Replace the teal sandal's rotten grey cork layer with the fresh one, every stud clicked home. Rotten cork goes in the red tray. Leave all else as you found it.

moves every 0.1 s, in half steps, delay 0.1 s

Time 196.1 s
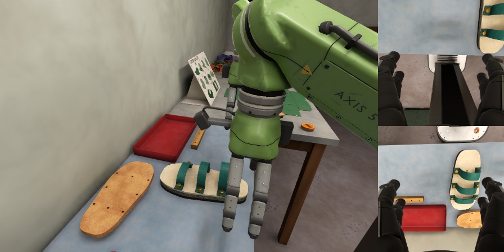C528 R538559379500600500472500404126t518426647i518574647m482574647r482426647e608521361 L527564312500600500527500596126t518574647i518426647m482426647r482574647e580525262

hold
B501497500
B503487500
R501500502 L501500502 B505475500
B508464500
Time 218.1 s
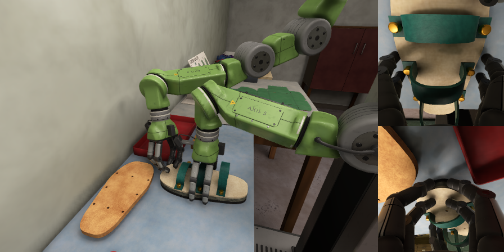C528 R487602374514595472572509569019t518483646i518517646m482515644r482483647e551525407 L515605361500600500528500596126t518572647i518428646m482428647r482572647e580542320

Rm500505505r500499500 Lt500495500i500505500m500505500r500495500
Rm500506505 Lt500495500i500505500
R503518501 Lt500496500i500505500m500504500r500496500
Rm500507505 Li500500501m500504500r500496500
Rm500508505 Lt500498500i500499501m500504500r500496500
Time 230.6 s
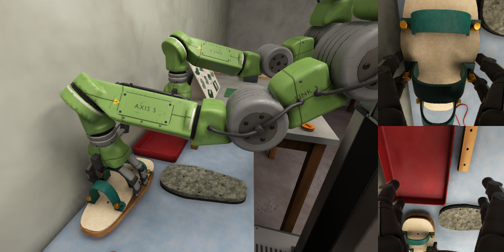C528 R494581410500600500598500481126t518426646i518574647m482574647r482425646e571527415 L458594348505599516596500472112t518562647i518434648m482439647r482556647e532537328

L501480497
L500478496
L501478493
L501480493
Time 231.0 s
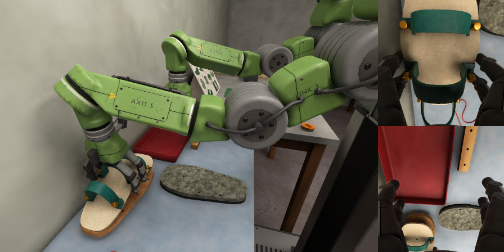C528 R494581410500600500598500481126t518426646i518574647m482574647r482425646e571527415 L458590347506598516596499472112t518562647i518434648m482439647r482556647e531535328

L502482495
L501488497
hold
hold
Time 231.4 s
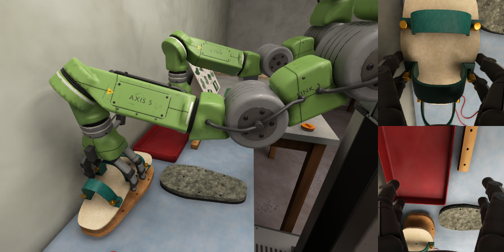C528 R494581410500600500598500481126t518426646i518574647m482574647r482425646e571527415 L458588346506598516596499472112t518562647i518434648m482439647r482556647e531535327

Li500502500
L503496501t500498501m500505501r500495501
L503492501495500503500t500497501i500503501
L504486503488500504500
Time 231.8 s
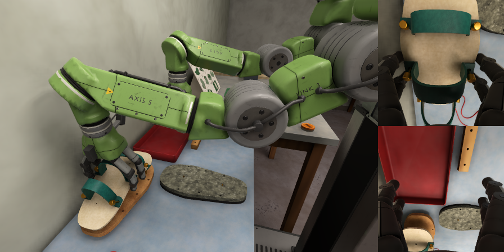C528 R494581410500600500598500481126t518426646i518574647m482574647r482425646e571527415 L458588346505599515596499472111t518561647i518434648m482439647r482556647e531535328

L502478504484500504500m500506501
L502474504479500507500
L505474504475500509500
L505476504473500508500
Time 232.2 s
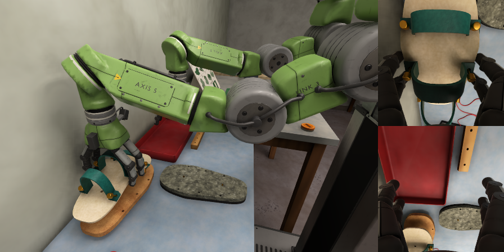C528 R494581410500600500598500481126t518426646i518574647m482574647r482425646e571527415 L458583346500600500596500472111t518561648i518434648m482439647r482556647e532534331

L505480504473500508500
L503482505473500508500
L502484504473500508500
L502486504476500506500
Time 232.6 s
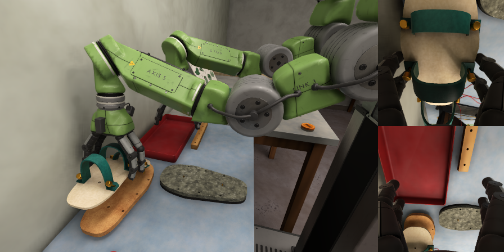C528 R494581410500600500598500481126t518426646i518574647m482574647r482425646e571527415 L458580346494598479596500472111t518561648i518434648m482439647r482556647e533534336

L504490503481500506500
L504492503487500505500
L503494501492500502500
L503496501
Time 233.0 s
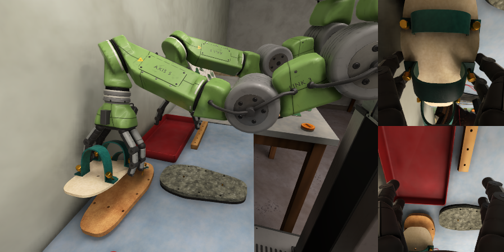C528 R494581410500600500598500481126t518426646i518574647m482574647r482425646e571527415 L458578346491595469596500472111t518561648i518434648m482439647r482556647e534534339

hold
hold
hold
L502500499506500499500i500503500
L502502499511500499500t500498500m500505501
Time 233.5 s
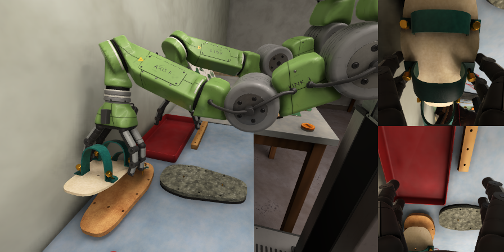C528 R494581410500600500598500481126t518426646i518574647m482574647r482425646e571527415 L458579346492595470596500472111t518561648i518434648m482439647r482556647e534534338

L502506499516500496500i500502500
L501508497519498494500
L500510496524498494500r500496500
L501512497526498493500
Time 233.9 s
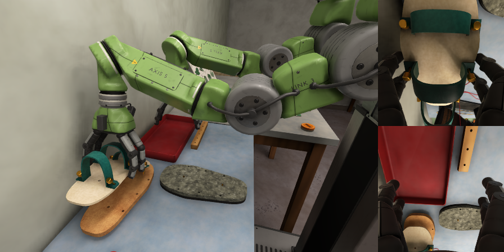C528 R494581410500600500598500481126t518426646i518574647m482574647r482425646e571527415 L457581346496599484596500473111t518561647i518434647m482439647r482556647e533534335

L503516496527500492500
L503518496527500492500
L502522499526500493500
L502522499522500495500t500499500m500504501
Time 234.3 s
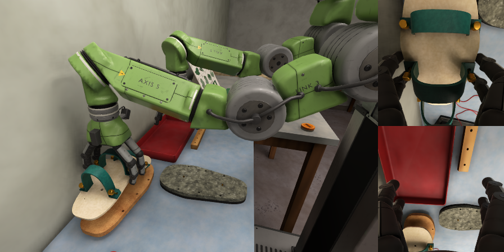C528 R494581410500600500598500481126t518426646i518574647m482574647r482425646e571527415 L458585346502600504596499473111t518561647i518434647m482439647r482556647e532534330

L502518499516500496500
L502512499512500498500
L503512501509500500500
L503514501506500499500
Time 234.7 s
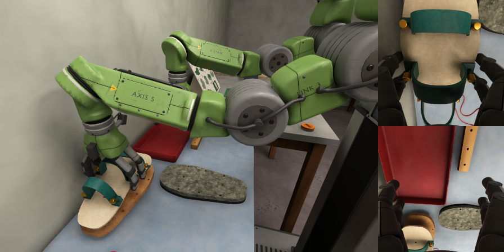C528 R494581410500600500598500481126t518426646i518574647m482574647r482425646e571527415 L458589347504599514596500473112t518562647i518434647m482439648r482556647e532535328

L503514501
L503512501
L503508501
L503506501
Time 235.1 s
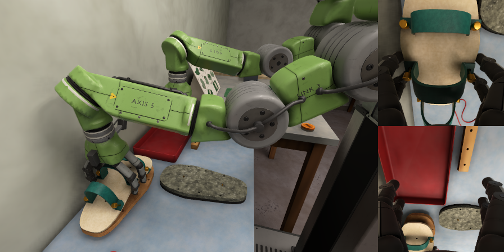C528 R494581410500600500598500481126t518426646i518574647m482574647r482425646e571527415 L458593347505599515596499473112t518562647i518434647m482439648r482556647e531535328

L505508504
L505508509
L504508507
L503508505
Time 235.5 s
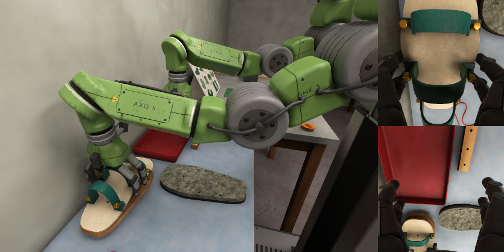C528 R494581410500600500598500481126t518426646i518574647m482574647r482425646e571527415 L458595348505599515596499473112t518562647i518434647m482439648r482556647e532536328

L504508503496500502500
L503508501492500502500
L504508503488500504500
L502508504487500505500
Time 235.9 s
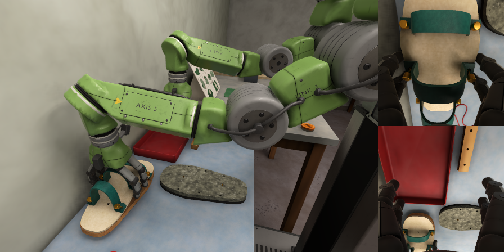C528 R494581410500600500598500481126t518426646i518574647m482574647r482425646e571527415 L458597348503599510596500473112t518562647i518434647m482439648r482556647e533537330

L504508503487500505500
L504508503490500503500
hold
L503500501498500501500i500502501
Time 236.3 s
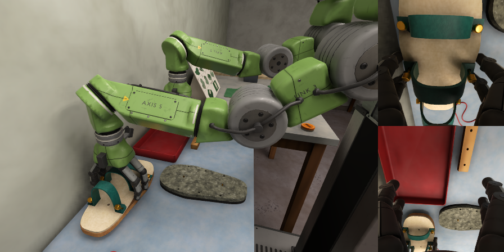C528 R494581410500600500598500481126t518426646i518574647m482574647r482425646e571527415 L458599348501600503596500473113t518562647i518433647m482439648r482556647e533537331

hold
hold
L502500499498500501500r500496501
L501502497496500500500m500504501r500497501
